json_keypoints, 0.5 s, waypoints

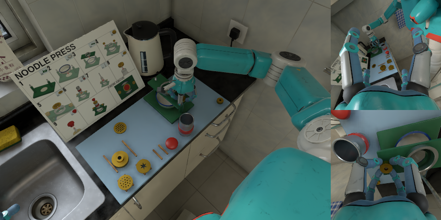R 438 -367 109, 0 0 -100, 46 -89 0, 25, tips 0 -19 121, 20 0 122, 0 19 122, -19 0 121. L 364 188 342, -22 -97 -14, -93 16 34, 126, tips 0 73 123, 73 0 123, 0 -73 123, -73 0 123. Base. Camera 158 40 771, 37 -41 -83, -76 -65 -1
{"right": {"points": [438.1, -366.7, 229.0, 427.4, -346.6, 109.1, 448.1, -386.5, 109.0], "thumb": [0.0, -19.2, 121.2], "index": [19.6, 0.0, 121.9], "middle": [0.0, 19.1, 122.2], "ring": [-18.8, 0.0, 121.4]}, "left": {"points": [390.5, 303.5, 358.3, 296.4, 199.4, 366.3, 432.0, 175.7, 317.2], "thumb": [0.0, 72.7, 123.1], "index": [72.8, 0.0, 123.1], "middle": [0.0, -72.8, 123.1], "ring": [-72.8, 0.0, 123.1]}, "base": [0.0, 0.0, 0.000]}

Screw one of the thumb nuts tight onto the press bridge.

{"right": {"points": [438.4, -365.3, 229.6, 423.7, -367.2, 109.6, 452.7, -364.4, 109.5], "thumb": [0.0, -18.1, 121.2], "index": [17.1, 0.0, 120.9], "middle": [0.0, 13.6, 120.0], "ring": [-16.7, 0.0, 120.6]}, "left": {"points": [390.5, 303.7, 358.3, 296.5, 199.6, 366.3, 432.0, 175.9, 317.3]}}
